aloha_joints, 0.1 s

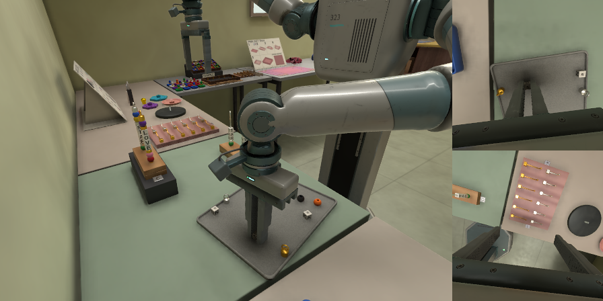R joints -19 125 14 121 116 -67 36, 459 -422 254, 0 0 -100, 0 -100 0, 128. L joints 77 25 -87 72 -100 84 -127, 718 172 18, 0 0 -100, 10 -99 0, 14. Torso joints 690. Base. Camera 970 408 400, -53 -70 -47, -78 62 -4
[1.350, 0.445, -1.517, 1.255, -1.750, 1.467, -2.223, 0.11, -0.333, 2.189, 0.246, 2.118, 2.021, -1.161, 0.637, 1.00, 0.690, 0.000, 0.000, 0.000]

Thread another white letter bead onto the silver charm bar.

[1.350, 0.443, -1.517, 1.252, -1.749, 1.468, -2.225, 0.08, -0.333, 2.189, 0.246, 2.118, 2.021, -1.161, 0.636, 1.00, 0.690, 0.000, 0.000, 0.000]
